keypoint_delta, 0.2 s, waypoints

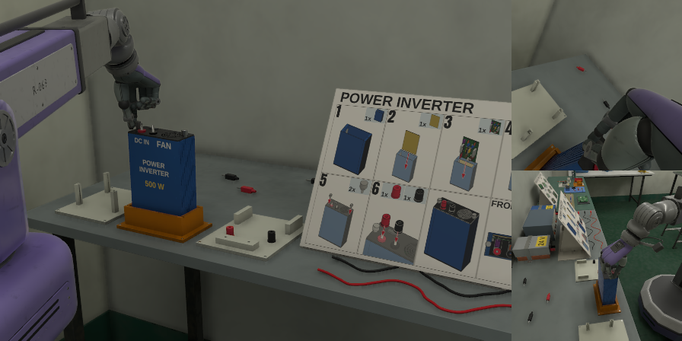R -256 323 1398, 1 100 0, 27 0 96, 0, tips 19 43 121, 18 54 121, 7 35 81, -8 31 75, -18 31 66. Base. Camera 535, -1 29 96, 100 2 0

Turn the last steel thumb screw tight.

R501501500500499499500499499t498494501i498508501m500500500r500500500l500500500
